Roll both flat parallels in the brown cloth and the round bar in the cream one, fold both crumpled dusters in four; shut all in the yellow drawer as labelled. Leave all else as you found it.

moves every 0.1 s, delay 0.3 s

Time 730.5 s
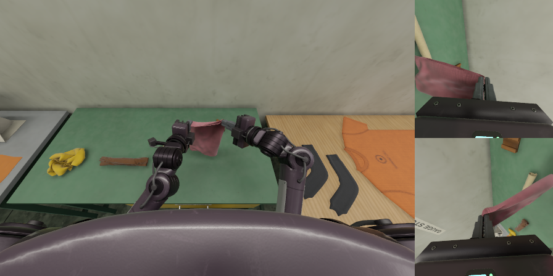C556 R518609347438536570494586450002e553623235 L483610347519535592507406534003e428620226 E500556

hold
hold
hold
hold
hold
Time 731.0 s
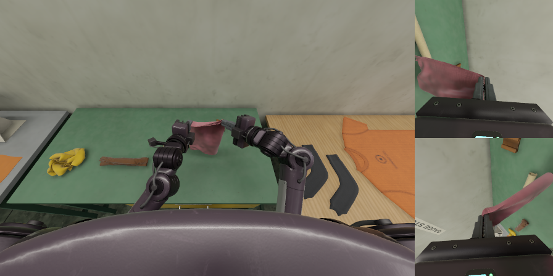C556 R518609347438536570494586450002e553623235 L483609347519534592507406534003e428620226 E500556

hold
hold
hold
hold
hold
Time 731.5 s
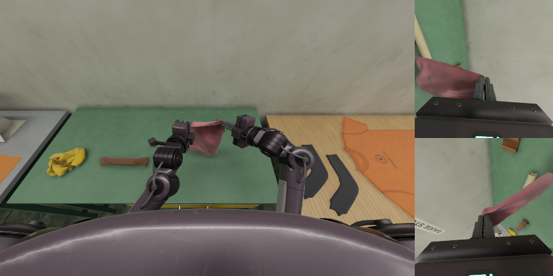C556 R518609347438536570494586450002e553623235 L483609347519534592507406534003e428620226 E500556

R502501499 L500498499
R501501499 L502498499
R501500499
hold
hold
hold
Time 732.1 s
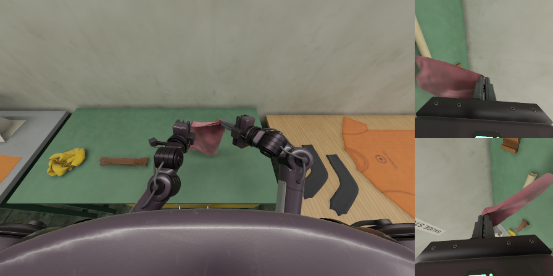C556 R517609347439537570494586450002e552623234 L484609347518534592507406534003e429620227 E500556

hold
B498498500
B491490500
B482479500
L504496495501500501500 B473469501
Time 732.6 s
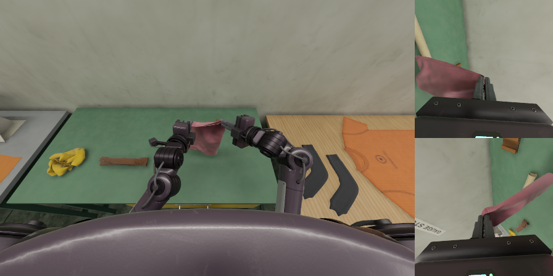C556 R518609346439537570494586450002e553623234 L484610347519535592506406534003e429620226 E500556

B467461500
B463458500
L503498499 B464459500
B468463501
B474470501
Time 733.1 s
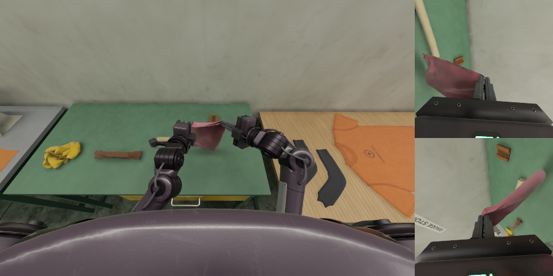C556 R518608346439536570493586450002e552623234 L484609346518534592507406534003e429620227 E500556

B483480500
B493492500
hold
hold
R499501500
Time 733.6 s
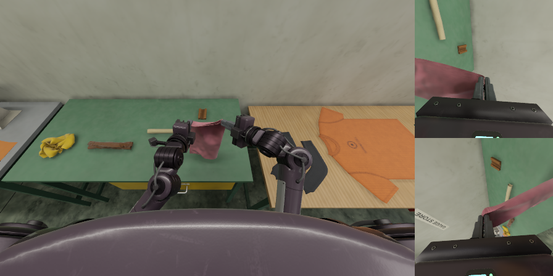C556 R516609347439536570493586450002e550623236 L483609348518534592507406534003e427620229 E500556

hold
hold
hold
hold
hold
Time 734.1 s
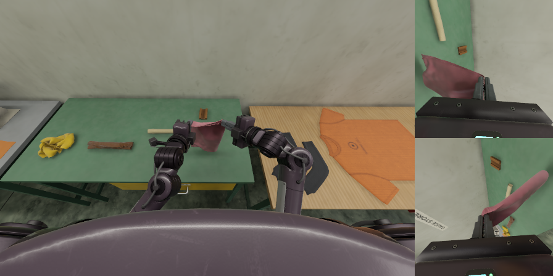C556 R517609346439537570494586450002e552623234 L484609347518534592507406534003e429620227 E500556

hold
R499499499500500500500 L499499499500500500500
R500499498 L500499498
hold
hold
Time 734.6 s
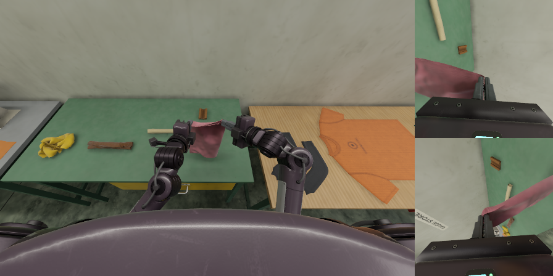C556 R517609346439536570494586450002e552623234 L484609347518535592507406534003e429620227 E500556

hold
R501504500 L500502500
R501508500499501499500 L500505500500500500500
R501510500498501498500 L500507500499500500500
R501510501 L499508500499501500500
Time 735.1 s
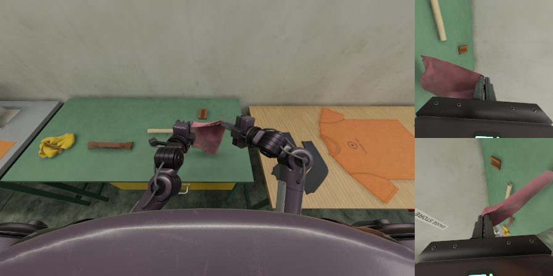C556 R517609347439536570494586450002e552623234 L484610347518535592507406534003e429620227 E500556

R501511502499501498500 L499509501499501500500
R501512503498501498500 L500509502
R502513506498501498500 L500509505499500500500
R502513511498502498500 L500510510498500500500
R502514516498502498500 L500512516498500500500
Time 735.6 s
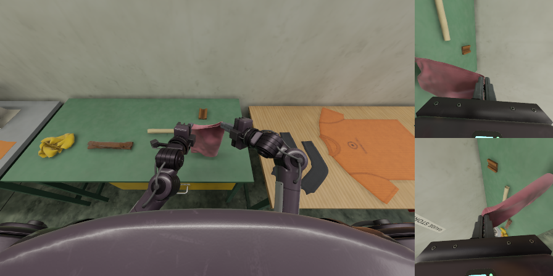C556 R517615348440540569496585447002e552623233 L484615348519537591508407537003e428620226 E500556

R502514519498502498500e496500514 L500513520498500500500
R502515521498503498500 L500513522498500500500
R502515521498503498500 L499513522498500501500
R502515519498502498500 L499514519498501501500
R502515517498501498500 L500513518498501500500
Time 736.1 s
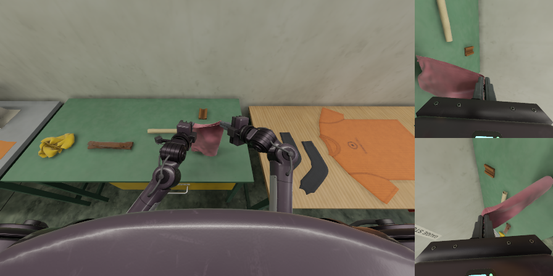C556 R517622357443544569496583444002e551623239 L484623357518542589508409541003e430621233 E500556

R502516517498502498500 L500513517498500500500
R502516517498502497500 L500514517498500500500
R502516517498502497500 L499514518498500500500
R502516517498501498500 L499514518498500500500
R502517517497501498500e500498517 L500515518498500500500e511501515
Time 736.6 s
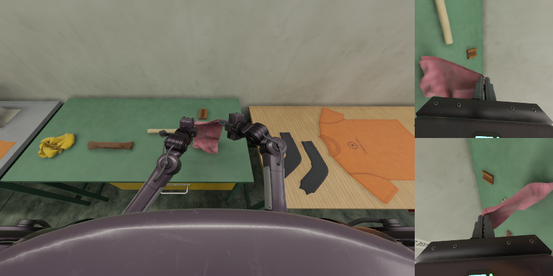C556 R517631369446549569498581441002e553623247 L484632368518546587509411545003e433622241 E500556

R502517518497502497500 L500515518497500501500
R502517517498502497500 L500514517497500501500
R502517517498502498500 L500515517498500500500
R502517516497501498500 L499516517498501500500
R502517517497501497500 L499515518497500500500
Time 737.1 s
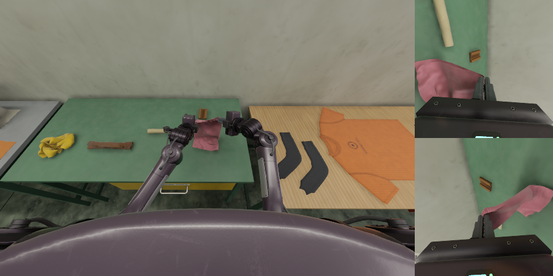C556 R517641379449553568500578438002e554621255 L484641378517551584510414550003e438622249 E500556

R502518517498502497500 L500515518497500500500
R502518517498502498500 L500516517497500501500
R502519516497501498500 L500517517497500501500
R503517515497502498500 L500515516497500500500
R502511509 L499509509
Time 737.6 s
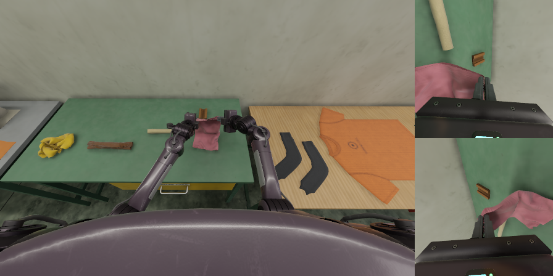C556 R517650389452558566501575434002e555619264 L484651388516556581512417554003e441620258 E500556

hold
R502500498500500499500 L499498498
hold
hold
hold
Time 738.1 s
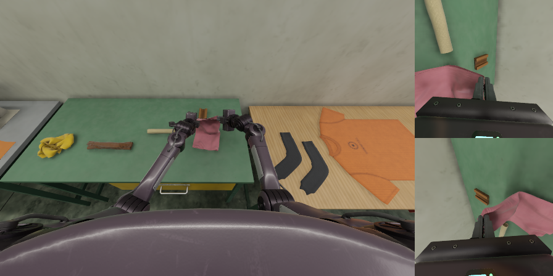C556 R517654392453560565502574433002e556617269 L484654392516557580512418556003e443619262 E500556

hold
R502500499500501499500
hold
L499498499
R502504500500502500500 L500503507500503500500
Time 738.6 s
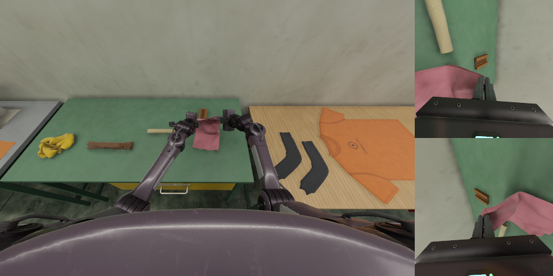C556 R517654392453560565502574433002e556617269 L484654392516557580512418556003e443619262 E500556

R503510502500505500500e495499501 L501508517501506500500
R503512503500507500500 L502509519501507499500
R502512502501507500500 L502509514501507499500
R502509500501505499500 L502507508501506499500
R502506498500504499500 L501504503501505499500
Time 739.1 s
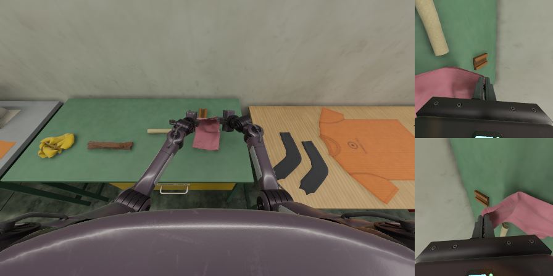C556 R518658394457559569496575433002e554617268 L484658398523557579516418554003e443617268 E500556

R501503492500503500500 L500502495500503500500
R499503484499502499500 L498502487498501500500
R498502476498501499500 L497502481498500500500
R497502471498500499500 L496501477498500500500e497507483
R497505472497500498500 L496504477497500501500
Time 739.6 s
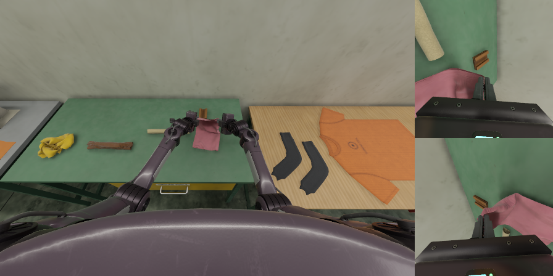C556 R518661391462560571494575434002e553619263 L485661397527557577519418554003e442616269 E500556

R498508476496500498500 L497507482497500501500
R498512480496500498500 L497511485496500501500
R498515482496500497500e497502490 L498514486496500501500
R499517481495501497500 L498516485495500502500
R499518480495501497500 L497517483495500502500
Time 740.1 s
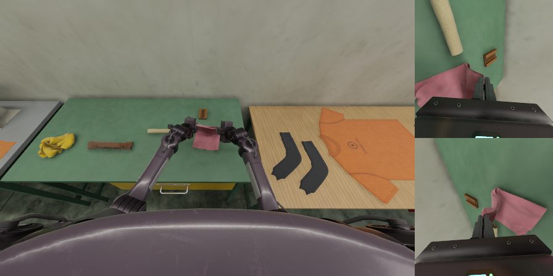C556 R516664378463564567495571430002e554622253 L483665388526562574521421558003e440619262 E500556

R498518481495500497500 L497518482495500502500
R498519482495500497500 L497519482495500502500
R499518484495500497500 L497518485494500502500
R500516486494500497500 L498516487494500502500
R500515488494500497500 L498513488494500502500
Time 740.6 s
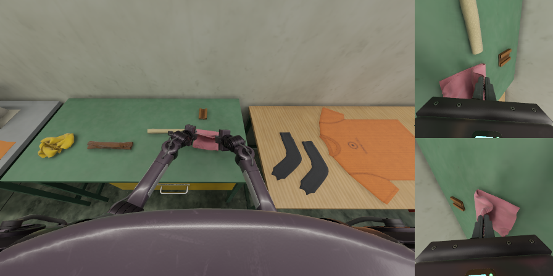C556 R514676368467572561499564423002e554623248 L482676378524570567524429566003e439620257 E500556

R500513489495500497500 L498512489495500501500
R500508491496500497500 L499508493497500501500
R501503495
hold
hold
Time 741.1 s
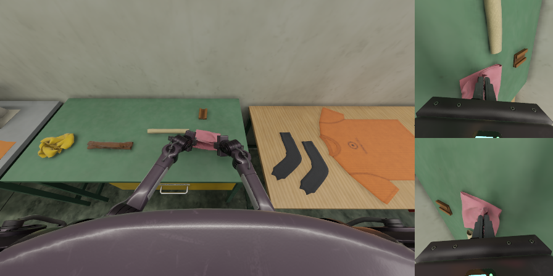C556 R514682363470579554502557418002e554623247 L481682373522576561526435572003e439621256 E500556

R501502494 L499500496499499500500
R500504488498500499500 L498502492498499500500
R499504485 L498503490498500501500
R499503486498501498500 L498503490498500501500
R500503491 L499502494
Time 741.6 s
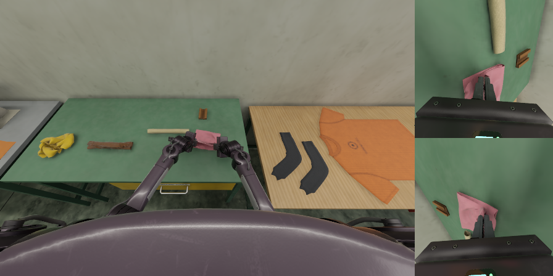C556 R513683360471580553502556417002e554623245 L481683371521578559526437573003e438621255 E500556

hold
R501500499499500500500
hold
hold
R503490508503500501500 L501489508503500498500e504499503
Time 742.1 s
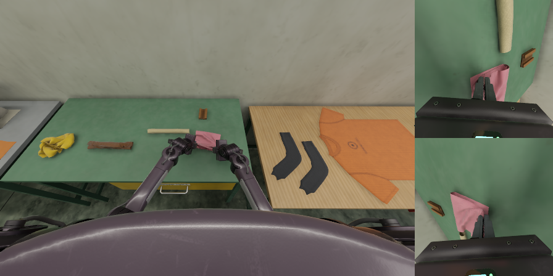C556 R513684357472581552503555416002e555623243 L481684369521579558527438574003e438621254 E500556

R505480518507500503500 L502479517507500497500
R505475525508500504500e495499511 L503474522509500497500
R505474527508500504500 L503473524509500497500
R506470531509500504500 L503469527510499496500
R506465535509501505500 L504465530510499496500
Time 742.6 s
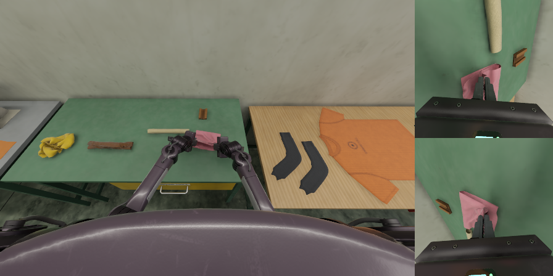C556 R514676366468574559500562422002e554623246 L482676376524572565525430568003e438621256 E500556

R506468535508501505500 L504468531509500497500
R506474535507500504500 L504473531508500497500
R506485534506500502500 L504484529506500497500
R506494531504500501500e498491529 L504493527505500498500
R506498525503500501500 L503497521
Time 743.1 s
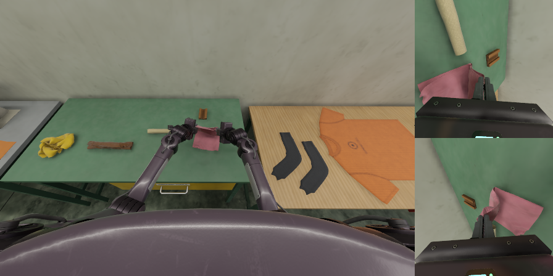C556 R517661385462562569494573432002e553621257 L484661392527560576520420556003e440618264 E500556

R504498519 L502498515502500499500
R503503511501501500500 L501503507
R502508503 L500507500
R501506494 L499505493
R500501487499500499500 L498500487499500500500
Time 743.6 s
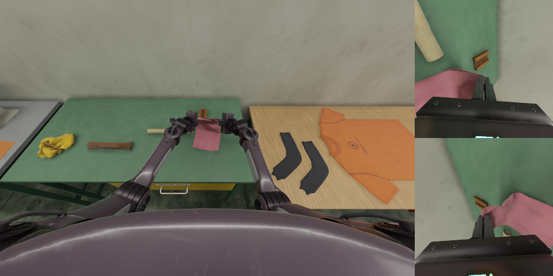C556 R518662395461559571493575434002e553617268 L485663401528556578519417553003e443615272 E500556

R499499481498500499500 L497498481498500500500e499506487
R498499479498501498500 L496499479498500500500
R499503480497501498500 L496502481497500501500
R499506483496500498500 L497505485497500501500
R499509486496500498500 L497509487496500501500
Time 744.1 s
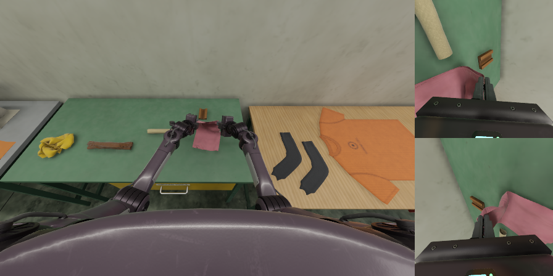C556 R517664389462561570494573432002e553620262 L484664394527559576520419555003e442618266 E500556

R500512486496501497500 L497512487495500502500
R500515484495501497500 L498514485495500502500
R499516481495500497500 L497515483495500501500
R499516481495500497500 L497516482495500501500
R499518481495500497500e497501494 L497517482495500502500
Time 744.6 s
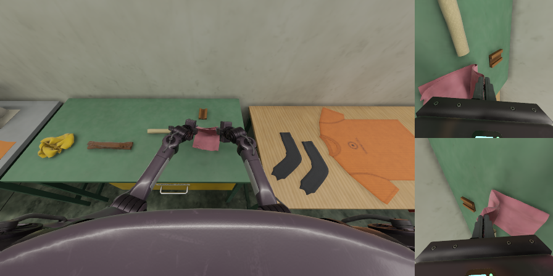C556 R516670379465569564497567426002e553621257 L483671385525567570523425563003e440619262 E500556

R499517483495501497500 L497516483495500502500
R499516484494501497500 L497515484495499502500
R500514485494500497500 L497513486494499502500
R500512486495500497500 L497511488494500501500
R500510487496500497500 L498510489495500501500
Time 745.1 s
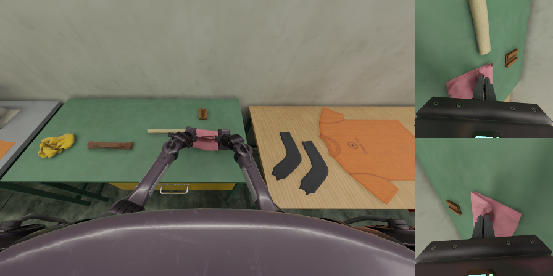C556 R515680371469576557500560420002e553622253 L482680376522574564525433570003e439620258 E500556

R500508488496500497500 L498507491496500502500
R500504492 L498504494
hold
hold
R502500499
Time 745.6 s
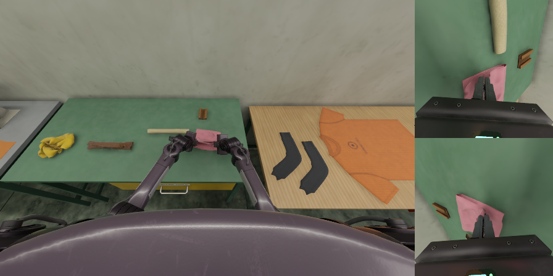C556 R514684366471580552503555417002e553622251 L481684372521579558527438574003e439621257 E500556

hold
R502500497 L499499497
R501500495499500499510 L499499495500500500510
R501499495499500499508 L499498495500500500507
R501498497500501499516 L499498497500500500515
L499498499
R501498499500500500500 L500498499
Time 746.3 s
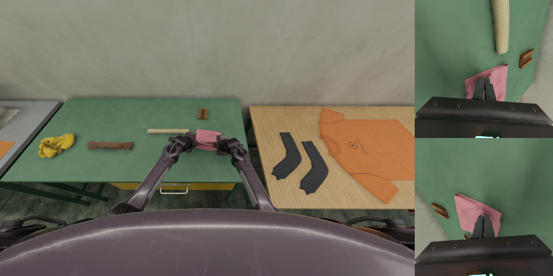C556 R514684364472581552503554416002e553622250 L481684371521579558527438574003e439621256 E500556

R500498499
R500499498 L501498498
R499497493 L500497493
R498495487 L499495488
R497492482 L498492483e499503485
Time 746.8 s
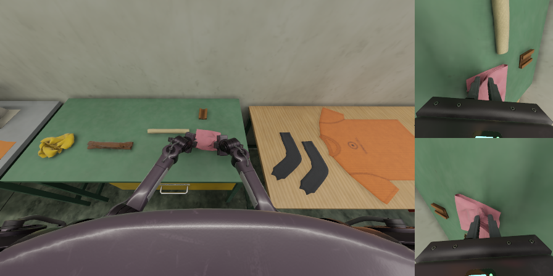C556 R514683364472581552503555416018e554622250 L481683371520579558527438574018e438621255 E500556

R497489480 L498489481e498503483
R498486483499500500500 L498486483499500500500
R499483487498500499500 L498482487498500500500
R498478490497500498500 L499478489497500501500
R499476492496500498500 L499476490496500502500
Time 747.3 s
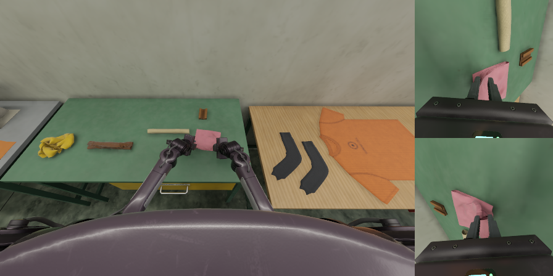C556 R513679357472581552503554416018e555623242 L480679363521579558527439574018e436622247 E500556

R500484495 L499484493
R500494497
hold
L501499500
hold
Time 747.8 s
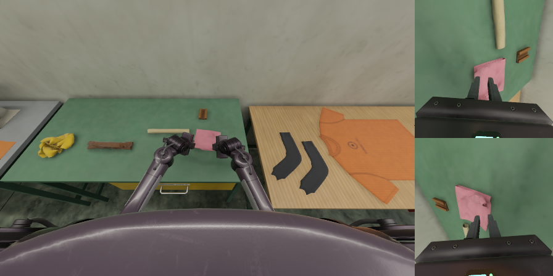C556 R513670352474584548504550414018e555623240 L479670359519582554528443577018e436622245 E500556

hold
L501499499
R501499500
L501499500
hold
hold
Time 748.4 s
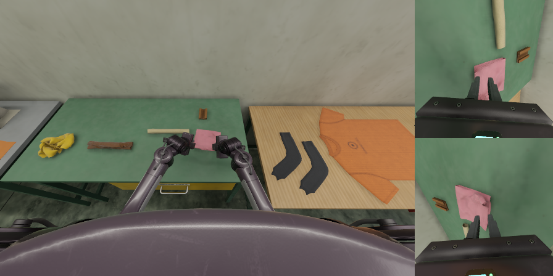C556 R513670353474584548504550414018e555623240 L479670359519582554528443577018e436622245 E500556

hold
R494502505494503498500 L496496497499498499500
R489505511487506495500 L491494496497496498500
R487505514485507494500 L489493497496495498500
R489505512486507494497 L489494497497496498500
R490504510487506494500 L490493496497497499500
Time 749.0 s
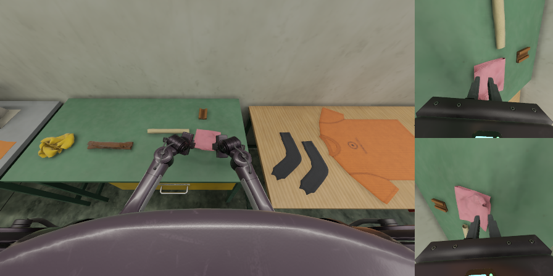C556 R511671355478587543502544410018e553623249 L478669359519582553525443578018e437622245 E500556

R492504508489505495500 L491493495497497499500
R495501504494503497500 L495495496
R499500500498501499500 L499498498500499500500
R501500499499501500500e502498506 L501498499
R498502502496502499500e498493516 L498496498499499500500
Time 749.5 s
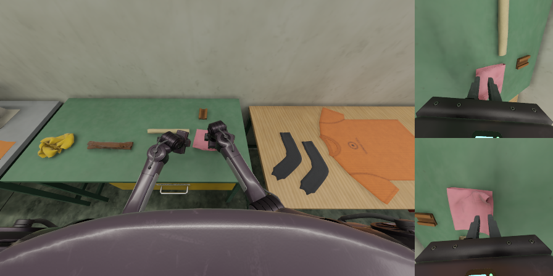C556 R506674361491597522495522403015e547618266 L473666357518585550518448583018e440623242 E500556

R496504506493503497500 L494494497498498499500
R496502505495503498500 L494496498
R498500501498501499500e500495511
Re504497508 L500498498500499500500
R500502501498501499500 L498496497
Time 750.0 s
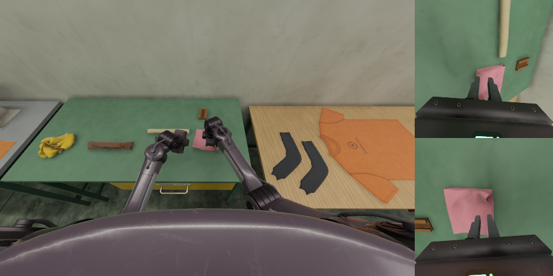C556 R504675363495599515491514401015e545614273 L471664356518586549516449584018e442623242 E500556

R497505504495503498497 L494494496499498500500
R496505505494503498500 L492493496498498499500
R496506504494502498500 L492493496
R498507502496502499500 L492492496499499500500
R499506501498501499500 L492492495
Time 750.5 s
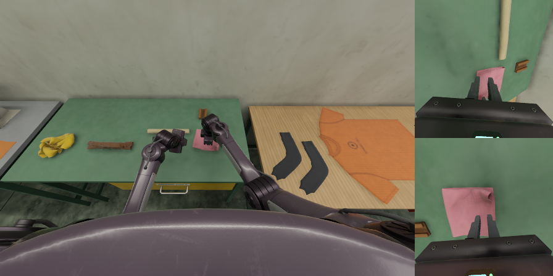C556 R502677365499600508489508401015e543610280 L468662355517586548513450586018e443623241 E500556

R501507499 L492491495500499500500
R502508499 L492490495
R503511499 L492490495
R503512500 L492491494
R503510499 L493493495
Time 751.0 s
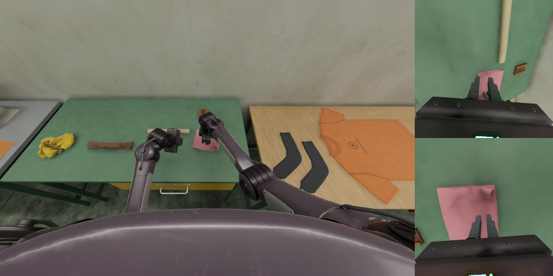C556 R502682366501600503487503401012e541605285 L463657353517586547512451586018e447623239 E500556

R503506499 L495494496
R505503498 L498496497
R506500498
R508499497
R510499498
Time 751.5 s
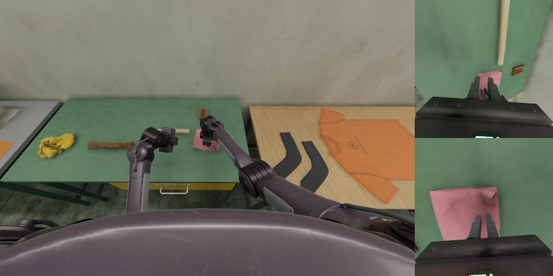C556 R503687366501600504487504401012e541604286 L460654351517587547512451586018e452623238 E500556

R512499497
R512499497
R512499496
R513499496
R512500496
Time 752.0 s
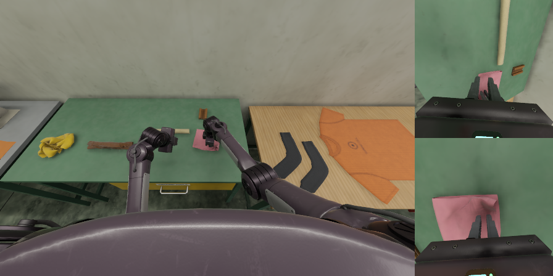C556 R508687365501600504487504401012e544607283 L460654351517587547512451586018e452623238 E500556

R511499497
R511499497
R509500497
R507499498
R505499498
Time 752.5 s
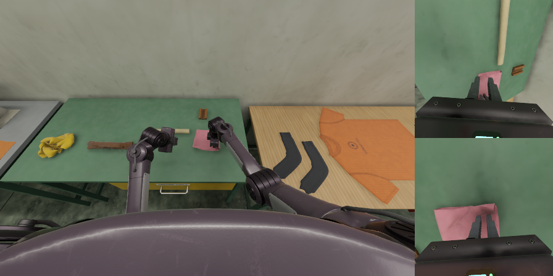C556 R514687364501600504487504401012e547610281 L460654351517587547512451586018e452623239 E500556

R503500498
R502501499
R502502499
hold
R501502498
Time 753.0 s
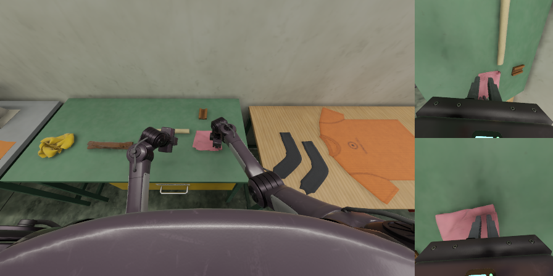C556 R516687364501600504487504401012e548611280 L460654351517587547512451586018e451623239 E500556

hold
R502499498
R502496497501500500500
R502490497504500501500
R502482496506499502500
R503475494507498502500
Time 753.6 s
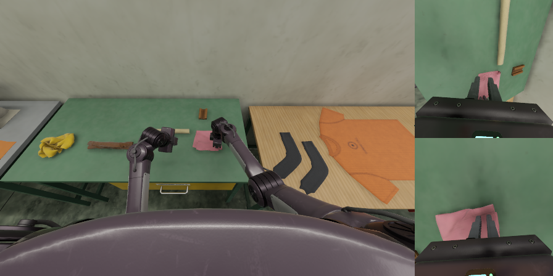C556 R517687364501600504487504401012e549611279 L460654351517587547512451586018e452623239 E500556

R504471494508498501500
R503466494510498501500
R503463494511498502500
R503474495507498502500
R502490498
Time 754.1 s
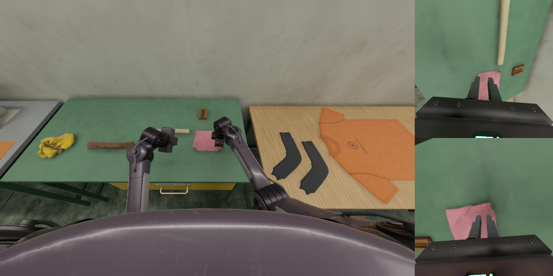C556 R518673362497598519490519402012e554618267 L460654351517587547512451586018e451623239 E500556

hold
R499500500500500500500
hold
R501499498
hold
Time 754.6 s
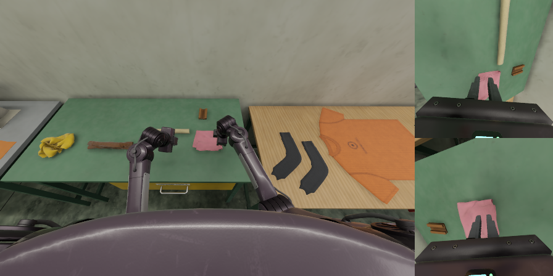C556 R519667361495597525492525403012e556619263 L460654351517587547512451586018e451623239 E500556

hold
L500499498
hold
L500499499
hold
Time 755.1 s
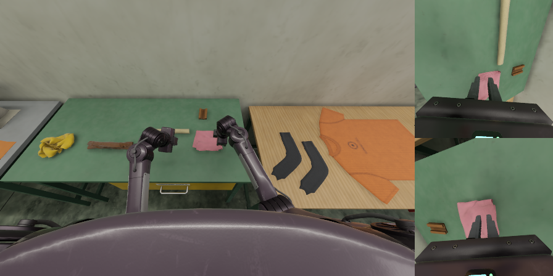C556 R519667361495597525492525404012e556619263 L459654351517587547512451586018e451623239 E500556

R503498497502500500500 L505502502498499500504
R509494494504499502500 L517509508492496501500
R515491491506497503500 L526516513487493503508
R517490491507497503500 L529517514486492504500
R516490491507498503500 L527516513486492504504
R514491492507498502500 L524515512487493503500
